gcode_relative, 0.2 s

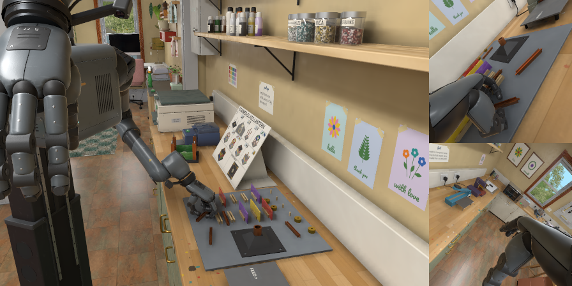R 479 -500 530, -1 0 -100, 50 -87 0, 96, tips 17 -13 122, 29 106 123, 6 107 125, -18 107 121. L 343 252 7, 0 -1 -100, -99 -14 1, 7, tips 17 -30 107, 25 -64 109, 6 -44 75, -13 -40 67. Base. Camera 740 -762 660, -31 89 -32, 94 33 0

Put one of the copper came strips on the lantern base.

T2 G91 G1 X-0.6 Y-0.1 Z0.0 A0.0 B0.0 C0.0 S3.4
T2 M100 (thumb) 0.1 -3.3 -0.3
T2 M100 (index) -0.2 3.9 0.4
